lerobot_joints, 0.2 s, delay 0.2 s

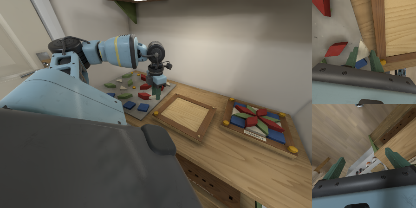R joints 158 35 -86 108 -56 102 -102, 411 -132 1062, 0 0 -100, 0 100 0, 110. L joints 77 106 -38 120 -77 89 25, 351 505 891, 1 1 -100, 10 -100 0, 32. Torso joints 291. Base. Head 68 39. Camera 181 80 1203, 29 72 -63, 93 -37 0
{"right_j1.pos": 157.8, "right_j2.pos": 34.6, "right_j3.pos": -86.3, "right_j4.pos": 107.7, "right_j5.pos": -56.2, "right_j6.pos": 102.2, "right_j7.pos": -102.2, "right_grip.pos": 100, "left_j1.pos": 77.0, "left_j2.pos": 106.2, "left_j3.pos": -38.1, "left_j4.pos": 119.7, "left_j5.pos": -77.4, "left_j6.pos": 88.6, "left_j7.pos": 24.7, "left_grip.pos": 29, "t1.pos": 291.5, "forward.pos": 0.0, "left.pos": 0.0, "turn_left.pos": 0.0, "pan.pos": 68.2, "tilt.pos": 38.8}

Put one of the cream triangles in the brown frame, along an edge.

{"right_j1.pos": 157.8, "right_j2.pos": 34.7, "right_j3.pos": -86.2, "right_j4.pos": 107.8, "right_j5.pos": -56.1, "right_j6.pos": 102.2, "right_j7.pos": -102.2, "right_grip.pos": 100, "left_j1.pos": 75.7, "left_j2.pos": 82.2, "left_j3.pos": -24.6, "left_j4.pos": 116.3, "left_j5.pos": -88.3, "left_j6.pos": 107.5, "left_j7.pos": 54.4, "left_grip.pos": 0, "t1.pos": 291.5, "forward.pos": 0.1, "left.pos": 0.1, "turn_left.pos": 0.0, "pan.pos": 68.1, "tilt.pos": 38.8}
